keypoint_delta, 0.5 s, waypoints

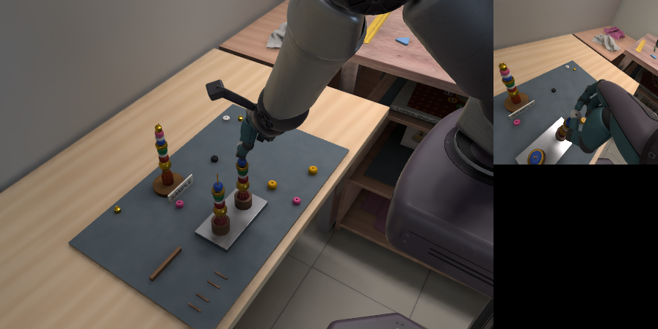R -14 564 651, -33 94 5, 15 0 99, 7, tips 18 31 107, 18 61 108, 6 45 63, -10 43 56, -22 42 51. Base. Camera 1512, 0 68 73, 100 1 0

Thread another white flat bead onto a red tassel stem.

R499522500501499508499499494t500506497i501493497m500499501r500499500l500500500 B500500500
